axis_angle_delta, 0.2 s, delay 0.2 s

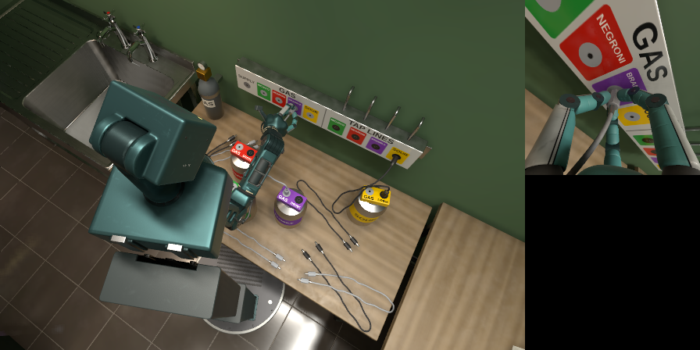R 589 -182 289, 85 -45 -27, -27 -82 50, 12, tips 0 -12 149, 15 8 150, -12 7 150. Base. Camera -132 -202 1293, 40 8 -91, 15 -99 -2

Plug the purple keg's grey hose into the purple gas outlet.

position: -0.3 0.2 0.0; rotation: 0.65 0.75 -0.11 0.2; gripper: 3.8; thumb: 0.0 3.3 -2.6; index: -4.1 -2.3 -4.1; middle: 4.1 -2.3 -4.2
base: 0.0 0.0 0.0
